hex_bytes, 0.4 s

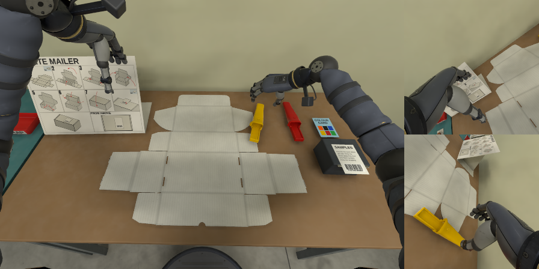R 242 485 544, 1 96 28, -96 -7 29, 68, tips 15 6 125, 21 88 126, 4 88 125, -12 89 122, -27 89 109. L -210 262 396, 0 100 0, 0 0 -100, 96, tips 15 12 123, 21 -106 124, 4 -106 125, -13 -107 122, -28 -104 102. Base. Head 0 52. Camera 1419, 0 79 62, 100 0 0

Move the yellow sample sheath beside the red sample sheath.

8917D09BF7FB8027F14A0800800800800800800800800800800800800800800800800800800800800800000800800800800800800800800800800800800800800800800800800800800
